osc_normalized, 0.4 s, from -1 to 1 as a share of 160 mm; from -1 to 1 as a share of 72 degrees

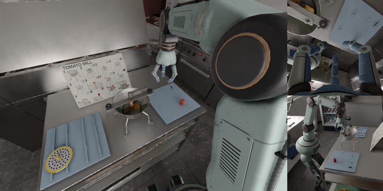R 469 -49 287, -4 1 -100, 12 -99 -2, 46, tips 0 -31 147, 27 15 146, -27 16 147. Base. Camera 51 186 632, 67 -20 -71, -29 -96 0

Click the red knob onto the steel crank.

[0.016, -0.535, -0.242, 0.004, -0.006, -0.005, 0.36, 0.000, 0.000, 0.000, 0.000, 0.000, 0.000, 0.000, 0.000, 0.000, 0.000, 0.000, 0.000]
